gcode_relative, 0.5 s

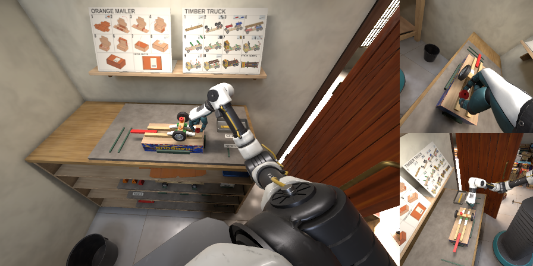R 492 -311 189, 1 0 -100, 57 82 0, 10, tips 15 29 124, 16 63 125, 6 45 63, -10 43 56, -22 42 51. Base. Head -33 46. Camera 59 -49 689, 59 -37 -72, -54 -84 0

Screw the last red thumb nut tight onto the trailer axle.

G91 G1 X64.7 Y47.2 Z14.0 A0.0 B0.5 C10.4 S0.0
